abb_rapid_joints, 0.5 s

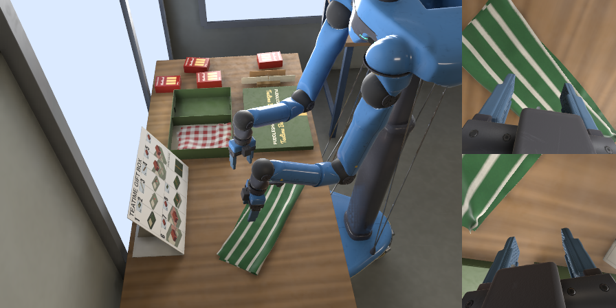R joints -33 20 91 -1 -108 -79, 489 49 119, 7 3 -100, 92 37 8, 63. L joints 10 4 113 1 -105 -4, 483 279 119, 21 1 -98, 9 -100 1, 68. Torso joints 740. Base. Camera 574 1139 1397, -3 -67 -75, -99 9 -4
T_ROB_R: MoveAbsJ [-33.2,20.5,91.5,-0.5,-107.6,-79.0], vmax, fine, tool0;
T_ROB_R: g_MoveTo 63.2;
T_ROB_L: MoveAbsJ [9.7,4.0,113.3,1.3,-105.3,-3.8], vmax, fine, tool0;
T_ROB_L: g_MoveTo 67.6;
Set_torso [740.3];
Set_base [0.0,0.0,0.0];

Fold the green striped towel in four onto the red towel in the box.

T_ROB_R: MoveAbsJ [-43.6,31.2,73.1,0.3,-103.0,-93.7], vmax, fine, tool0;
T_ROB_R: g_MoveTo 75.2;
T_ROB_L: MoveAbsJ [11.0,-13.2,129.6,0.0,-106.1,-39.5], vmax, fine, tool0;
T_ROB_L: g_MoveTo 77.6;
Set_base [-0.2,0.2,0.0];
